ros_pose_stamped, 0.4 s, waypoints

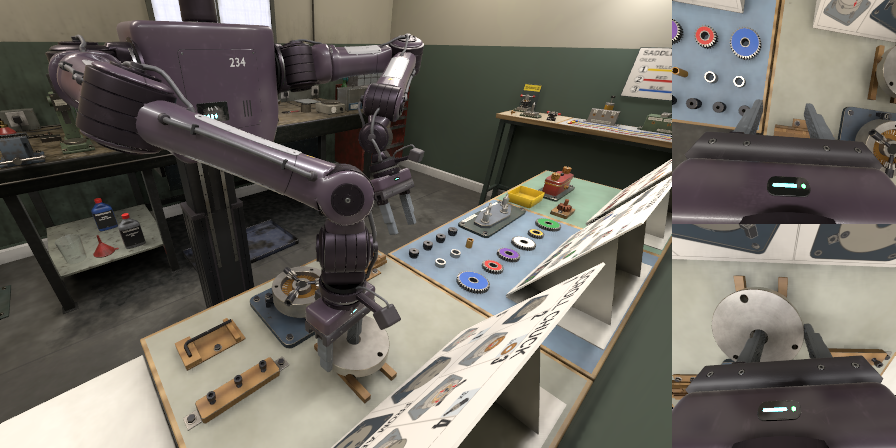R 584 -42 920, 0 -1 -100, 12 -99 1, 55. L 453 256 1002, 47 3 -88, 7 -100 0, 60. Base. Camera 859 -283 1375, -67 55 -49, 63 77 1
right_pose: {position: {x: 0.5838, y: -0.0416, z: 0.9204}, orientation: {x: 0.998, y: 0.061, z: 0.001, w: 0.006}}
right_gripper: {position: 0.0554}
left_pose: {position: {x: 0.4526, y: 0.2558, z: 1.0021}, orientation: {x: -0.970, y: -0.033, z: -0.241, w: 0.009}}
left_gripper: {position: 0.0598}
base: {forward: 0.0000, left: 0.0000, turn_left: 0.000}

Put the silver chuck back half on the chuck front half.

right_pose: {position: {x: 0.5473, y: -0.0396, z: 0.9704}, orientation: {x: 0.998, y: 0.063, z: 0.000, w: 0.003}}
right_gripper: {position: 0.0454}
left_pose: {position: {x: 0.4523, y: 0.2557, z: 1.0021}, orientation: {x: -0.970, y: -0.033, z: -0.241, w: 0.009}}
base: {forward: -0.0004, left: 0.0002, turn_left: 0.000}
